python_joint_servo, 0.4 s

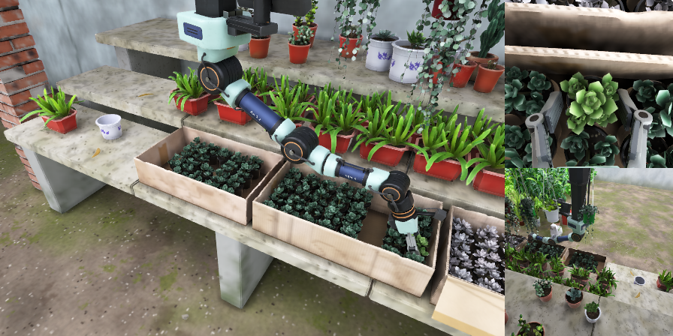R joints -16 55 35 6 -62 168, 696 215 74, 44 21 -87, 44 -90 0, 69. Torso joints 10. Base. Camera 875 -614 860, -61 53 -58, 65 76 0
arm.servo_j([-0.271, 0.968, 0.613, 0.100, -1.081, 2.932])
arm.gripper.move(0.069)
torso.move(0.010)
base.move(0.000, 0.000, 0.000)

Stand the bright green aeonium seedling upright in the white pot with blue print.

arm.servo_j([-0.267, 0.973, 0.584, 0.105, -1.059, 2.926])
